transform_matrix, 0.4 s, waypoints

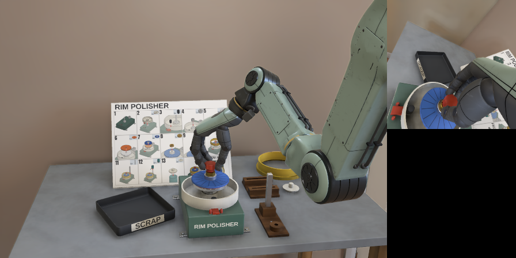R 609 -36 167, 0 0 -100, 78 63 0, 22, tips 20 36 149, 27 78 150, 5 77 150, -16 71 145. Base. Camera -258 573 643, 79 -51 -34, -54 -84 1
matrix: -0.631 0.776 0.001 0.609 0.776 0.631 0.001 -0.036 0.000 0.002 -1.000 0.167; gripper: 0.022; thumb: 0.020 0.036 0.149; index: 0.027 0.078 0.150; middle: 0.005 0.077 0.150; ring: -0.016 0.071 0.145
base: 0.000 0.000 0.000

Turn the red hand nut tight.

matrix: -0.387 0.922 0.001 0.609 0.922 0.387 0.002 -0.034 0.002 0.002 -1.000 0.167; gripper: 0.007; thumb: 0.023 0.068 0.137; index: 0.027 0.059 0.144; middle: 0.006 0.065 0.146
base: 0.000 0.000 0.001
